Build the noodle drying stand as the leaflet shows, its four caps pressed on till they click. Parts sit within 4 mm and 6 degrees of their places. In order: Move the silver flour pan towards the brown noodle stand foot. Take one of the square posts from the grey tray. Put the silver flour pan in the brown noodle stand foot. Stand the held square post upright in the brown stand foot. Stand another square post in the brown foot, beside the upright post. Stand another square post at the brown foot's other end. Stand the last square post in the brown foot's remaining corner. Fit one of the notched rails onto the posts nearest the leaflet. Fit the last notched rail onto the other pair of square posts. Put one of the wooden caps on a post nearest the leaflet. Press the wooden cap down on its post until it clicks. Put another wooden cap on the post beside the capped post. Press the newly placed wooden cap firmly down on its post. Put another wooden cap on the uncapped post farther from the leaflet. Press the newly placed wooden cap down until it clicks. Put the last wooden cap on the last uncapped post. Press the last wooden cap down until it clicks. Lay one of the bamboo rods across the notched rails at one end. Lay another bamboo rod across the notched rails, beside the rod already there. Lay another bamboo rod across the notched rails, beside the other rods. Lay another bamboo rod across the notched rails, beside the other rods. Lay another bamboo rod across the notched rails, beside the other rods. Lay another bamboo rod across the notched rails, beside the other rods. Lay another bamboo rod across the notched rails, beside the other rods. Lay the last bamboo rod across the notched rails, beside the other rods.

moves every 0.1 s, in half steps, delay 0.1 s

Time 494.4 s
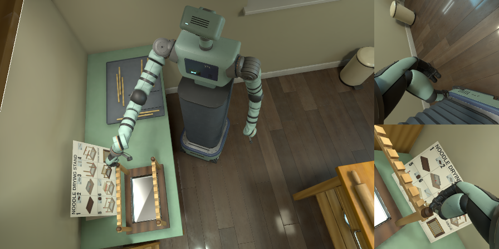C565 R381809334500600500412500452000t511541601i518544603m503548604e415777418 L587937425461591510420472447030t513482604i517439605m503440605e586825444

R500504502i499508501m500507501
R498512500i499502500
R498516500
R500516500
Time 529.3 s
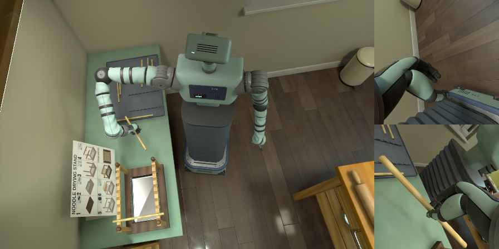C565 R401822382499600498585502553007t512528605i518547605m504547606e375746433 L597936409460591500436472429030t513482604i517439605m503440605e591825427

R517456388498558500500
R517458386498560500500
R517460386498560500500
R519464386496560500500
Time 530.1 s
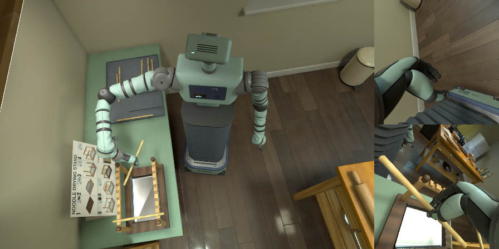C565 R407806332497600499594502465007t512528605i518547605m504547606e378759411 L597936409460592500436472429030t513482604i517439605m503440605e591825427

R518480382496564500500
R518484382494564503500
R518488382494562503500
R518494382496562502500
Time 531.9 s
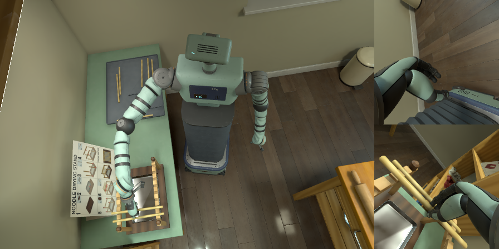C565 R415810274496600500516500401007t512528605i518547605m503547606e405763370 L597937409460591500436472429030t513482604i517439605m503440605e591825427

hold
R500496504
hold
hold
R500504504500496500500
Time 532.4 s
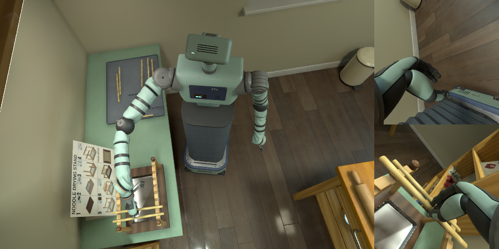C565 R415810274496600500516500401007t512528605i518547605m503547606e405763370 L597936409460591500436472429030t513482604i517439605m503440605e591825427

R500512504500494500500
R500514502
R500512502
R500510502
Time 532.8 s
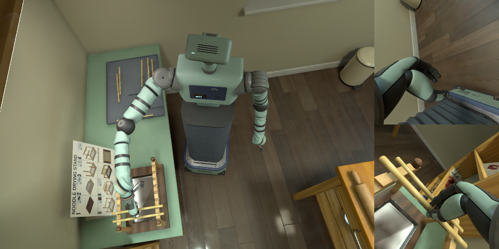C565 R415812274496600500518500402007t512528605i518547605m503547606e405765370 L597936409460591500436472429030t513482604i517439605m503440605e591825427

R500508502
R500506502
hold
R502500504
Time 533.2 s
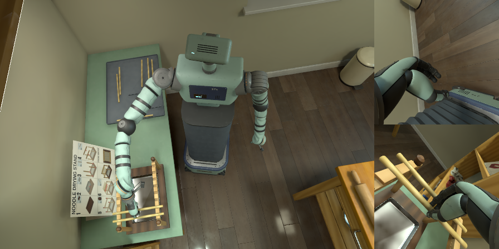C565 R415815274496600500518500402007t512528605i518547605m503547606e406766370 L597936409460591500436472429030t513482604i517439605m503440605e591825427

hold
R500496502
hold
Rt500514495
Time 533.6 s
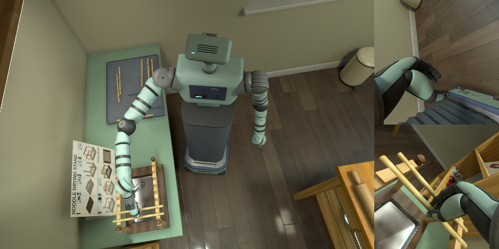C565 R415815274496600500518500402007t512528605i518547605m503547606e406766370 L597936409460591500436472429030t513482604i517439605m503440605e591825427

Rt500511497i499494498m500495498
Rt500504499i500498499m500498499
Rt501500500i500501500m500501500
Rt500499500i500502500m500502500
Rt500498500i500502500m500502500
R500496502t500498500i500502500m500502500
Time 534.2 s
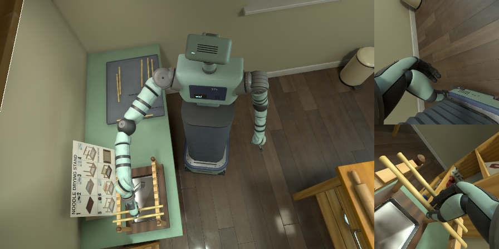C565 R415815274496600500518500402010t512526606i518549606m503549606e406766370 L597936409460591500436472429030t513482604i517439605m503440605e591825427

R500492502t500495500i500505500m500506500
R500480504t501496499i500506500m500507499
R501466510500496500500
R497462526500486500500t501500499
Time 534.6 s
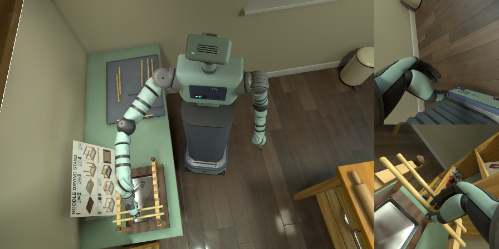C565 R415813274496600500518500402019t512522605i518553605m503554606e405765370 L597937409460591500436472429030t513482604i517439605m503440605e591825427

R492468545500476500500e457486534
R487486572500462500500
R481502594502450500500
R477514607502442500500
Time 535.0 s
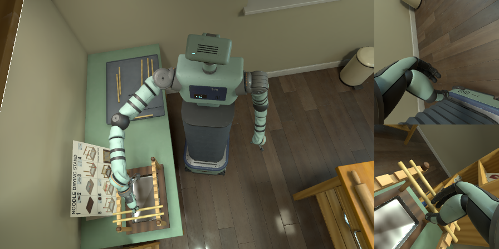C565 R413808284495600498536500407022t513522604i518556605m503556605e396763378 L597937409460591500436472429030t513482604i517439605m503440605e591825428

R475524615504438498500
R478528617504436498500
R478530617504436500500
R478530617504436500500
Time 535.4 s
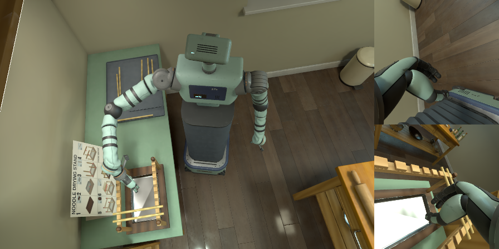C565 R408813308496600497573501432022t513522604i518556605m503556605e385766395 L597936409460591500436472429030t513482604i517439605m503440605e591825427

R478530617504434500500
R476532619504434500500
R476534619504436500500
R478536617506436499500
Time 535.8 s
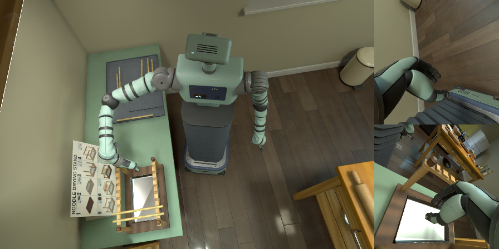C565 R403820334496600496597503475022t513522604i518556605m503557605e379767410 L597936409460591500436472429030t513482604i517439605m503440605e591825427

R478536617506434499500
R478536617504434500500
R477538615504436500500e492482543
R478538617504436500500
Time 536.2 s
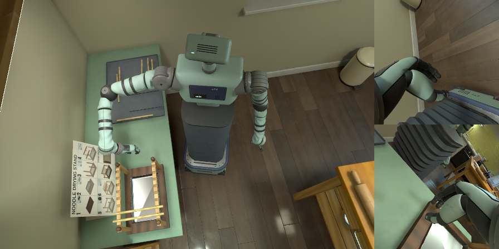C565 R398829359498600496597503523022t513522604i518556605m503557605e377765422 L597936409460591500436472429030t513482604i517439605m503440605e591825427

R478538617504436500500
R477540615504436502500
R477540615504438502500
R477542615504438500500
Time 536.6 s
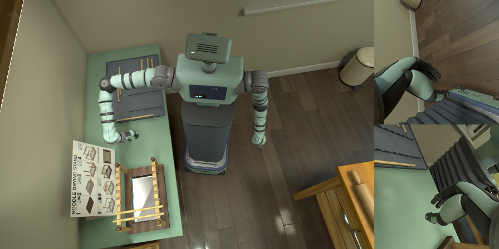C565 R392838384499600497575503566022t513522604i518556605m503557605e376761432 L597936409460591500436472429030t513482604i517439605m503440605e591825427

R477542615504436500500
R479542613502436502500
R479542613502438502500
R479542609502440502500
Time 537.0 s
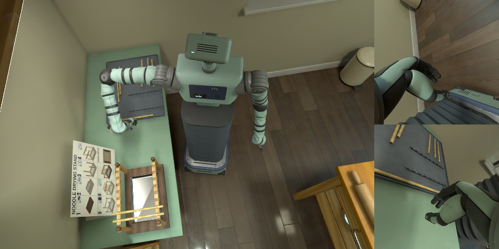C565 R387848409500600498536502593022t513522604i518556605m503557605e376757442 L597936409460591500436472429030t513482604i517439605m503440605e591825427

R480542601502444502500
R484536586502452500500
R489530567502464500500
R494528539502480502500
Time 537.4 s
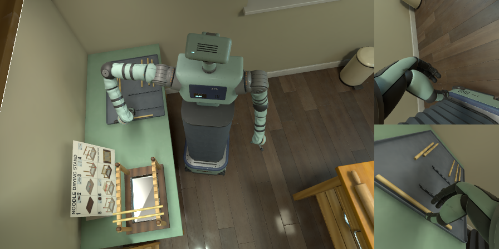C565 R383857431500600499495501600022t513522604i518556605m503557605e377756450 L597936409460591500436472429030t513482604i517439605m503440605e591825427

R499526512
R500514500
hold
hold
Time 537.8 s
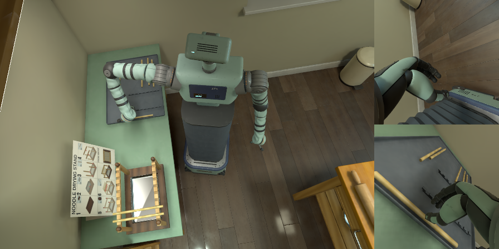C565 R382863436500600500486500599022t513522604i518556605m503557605e378760453 L597936409460591500436472429030t513482604i517439605m503440605e591825427

hold
hold
R502498498500498500500
R504498496
R504496496500500500500
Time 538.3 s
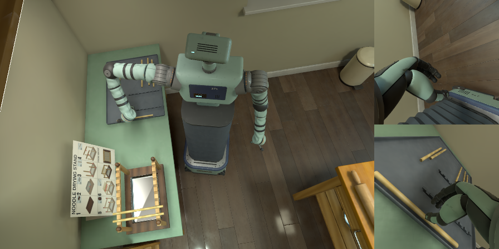C565 R382863436500600500486500599022t513522604i518556605m503557605e378760453 L597936409460591500436472429030t513482604i517439605m503440605e591825427

R502496498
hold
hold
R504508480480500496500
R506520461461500494500
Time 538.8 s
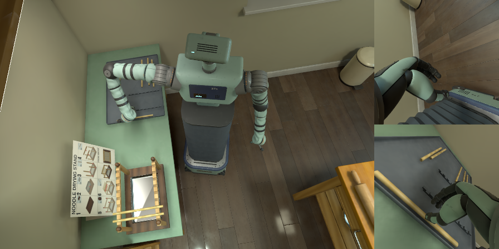C565 R382863435500600498486502599022t513522604i518556605m503557605e378760452 L597936409460591500436472429030t513482604i517439605m503440605e591825427

R505522471472500497500
R503518492488500499500
R500508504
R499500510
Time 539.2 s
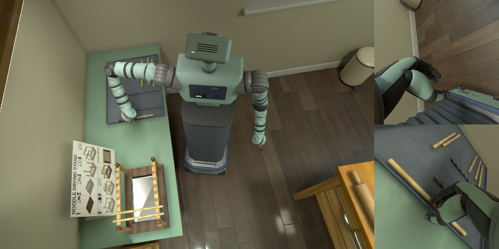C565 R383868430503598481486519597020t513522604i518554605m503555604e379762456 L597936409460591500436472429030t513482604i517439605m503440605e591825427

R497500514
R498500516i500503501m500501501
R498502516i500504501
R499502514i500506501
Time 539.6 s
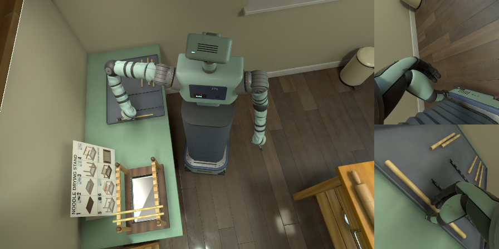C565 R382868433503598481486519597019t513522604i518552604m503555604e379760457 L597937409460591500436472429030t513482604i517439605m503440605e591825427

R499498508m501502501
R498490504504500500500m501502501
R499486508522500502500i500499500
R499490514537500506500m499500500
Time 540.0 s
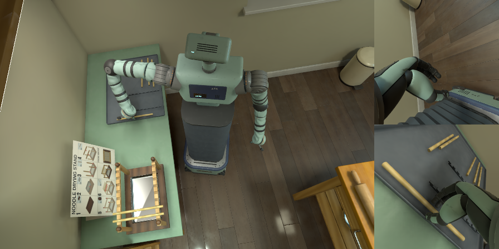C565 R382867436502599484486516598023t513522604i518558605m504557606e379758457 L597936409460591500436472429030t513482604i517439605m503440605e591825427

R501494510527500505500m499499500
hold
hold
R500496500
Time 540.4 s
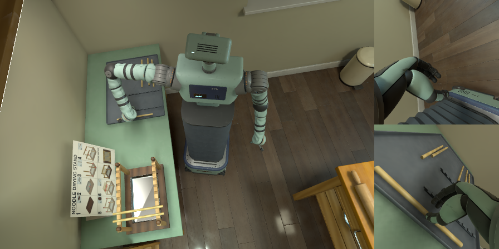C565 R382867438500600499486501599021t513522604i518556605m503556606e379763454 L597936409460591500436472429030t513482604i517439605m503440605e591825427

R500496498498500500500
R502494484481500496500
R505494471465500493500e502470518
R504502480474500497500
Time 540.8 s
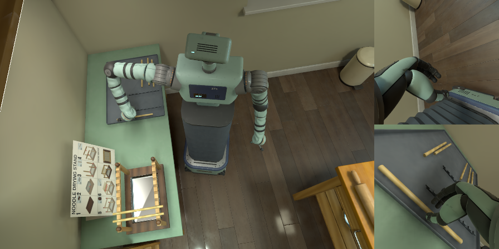C565 R382866435502599490486510598021t513522604i518556605m503556606e379761454 L597936409460591500436472429030t513482604i517439605m503440605e591825427

R503512492
R502510500
R500502504
R499502506
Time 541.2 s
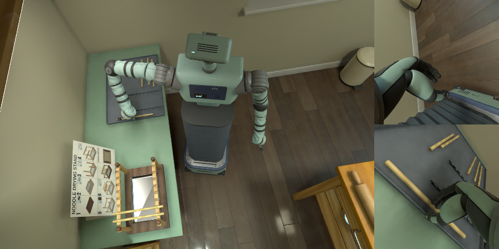C565 R382868434503598482486518597020t513522604i518555605m503555605e379760457 L597936409460591500436472429030t513482604i517439605m503440605e591825427

R499502506m500502500
R499502506
R501500506m501503501
R500494502m501504502
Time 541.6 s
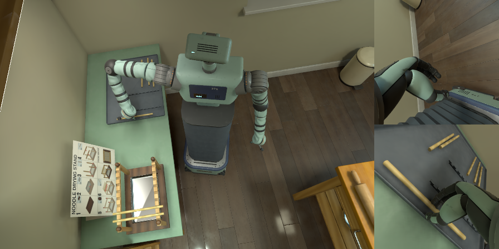C565 R382868435503598482486518597020t513522604i518556605m503554604e379760458 L597936409460591500436472429030t513482604i517439605m503440605e591825427

R500488500502500500500
R499488508520500502500m499500500
R499490514537500506500
R501492508529500505500
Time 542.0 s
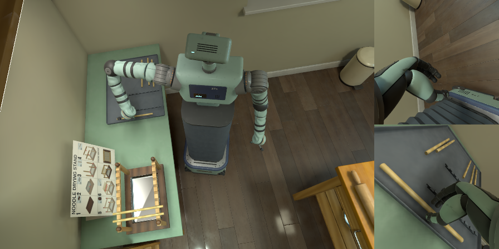C565 R382867437502600492486508599022t513522604i518556605m504557606e379759456 L597936409460591500436472429030t513482604i517439605m503440605e591825427

R500496502m500499500
hold
hold
R502506500
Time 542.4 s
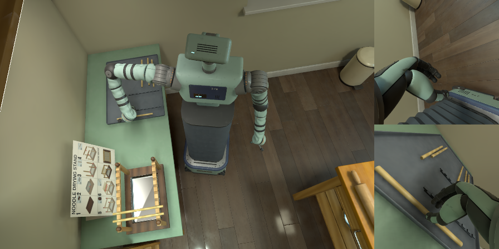C565 R381866438500600500486500599021t513522604i518556605m503556605e379763454 L597936409460591500436472429030t513482604i517439605m503440605e591825427

R502518500
R502522500
R502518502
R502510502
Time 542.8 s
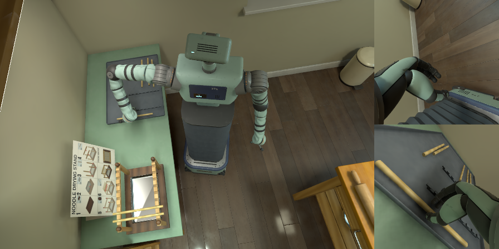C565 R382871439500600501486500599021t513522604i518556605m503556605e380767455 L597936409460591500436472429030t513482604i517439605m503440605e591825427

hold
hold
hold
hold
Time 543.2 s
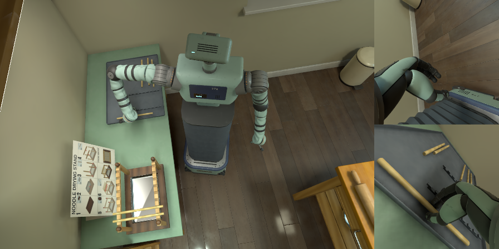C565 R382871439500600500486500599021t513522604i518556605m503556605e380768455 L597937409460591500436472429030t513482604i517439605m503440605e591825427

hold
hold
hold
R500502500t500504500i500495500m500495500
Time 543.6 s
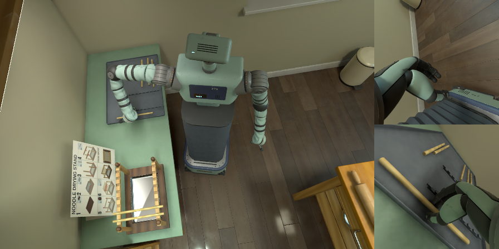C565 R382871439500600500486500599021t513522604i518556605m503556605e380768455 L597937409460591500436472429030t513482604i517439605m503440605e591825427

R498500498
Rt500505500i500495500m500495500
Rt500505500i500493500m500494500
Rt500504500i500493499m500495500
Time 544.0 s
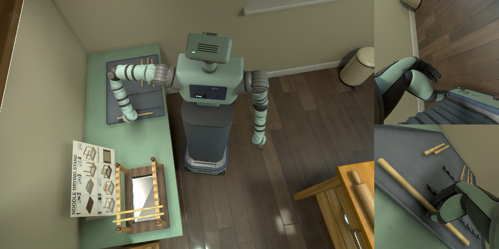C565 R382871439500600501486499599014t513526604i518554606m503551605e380768455 L597937409460591500436472429030t513482604i517439605m503440605e591825427

R500502496t500504500i500492499m500494500
Rt500499500i500490499m500500499
hold
Rt500504499i500498499m500497499
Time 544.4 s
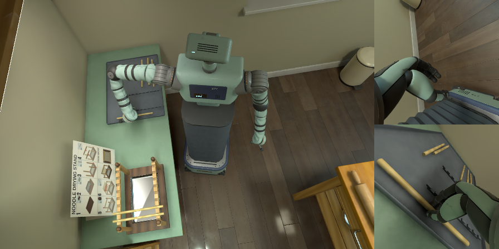C565 R382871439500600501486499599009t513527605i518548607m503549606e380768455 L597937409460591500436472429030t513482604i517439605m503440605e591825427

Rt500510497i499496497m500495499
Rt501514496i499494496
Rt501513496i499491496m501495498
R500498498i500493498m501494498
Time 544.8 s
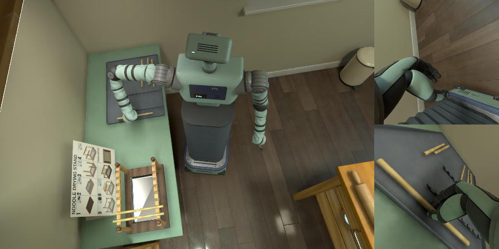C565 R381871439500600501486499599008t513528604i518548605m503548606e380768455 L597937409460591500436472429030t513482604i517439605m503440605e591825427

R500492498
R500478498
R502464498
R502452500
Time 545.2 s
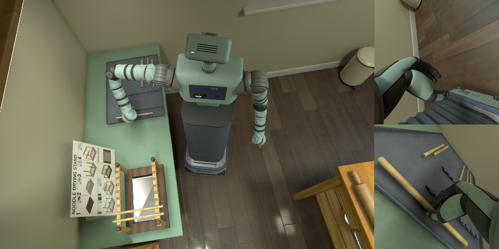C565 R381868439500600500486500599007t513528605i518548606m504548606e379766454 L597936409460592500436472429030t513482604i517439605m503440605e591825427

R502448500
R502466498
hold
hold
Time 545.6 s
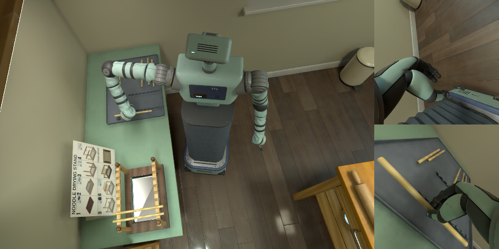C565 R381860439500600500486500599007t513528605i518548606m504548606e378756452 L597936409460591500436472429030t513482604i517439605m503440605e591825427

hold
R506474477500514500500
R511450453500528500500
R515436432500538500500
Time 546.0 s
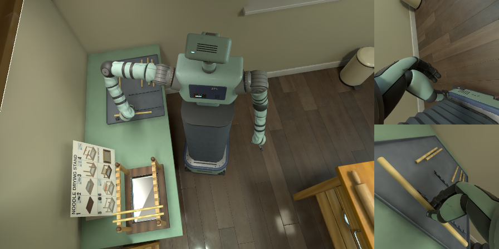C565 R382857435500600500493500600007t513528605i518548606m504548606e377754451 L597936409460592500436472429030t513482604i517439605m503440605e591825427

R518428416500546500500
R519426406500552500500
R520426399500558498500
R522428395500560498500
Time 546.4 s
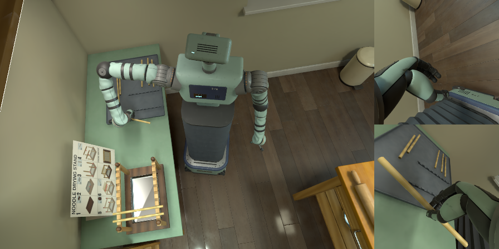C565 R386842417499600500529500596007t513528605i518548606m504548606e376746443 L597936409460591500436472429030t513482604i517439605m503440605e591825427

R524432395500562498500
R523436393500562498500m500494497
R523438391498562500500
R525440389498564500500
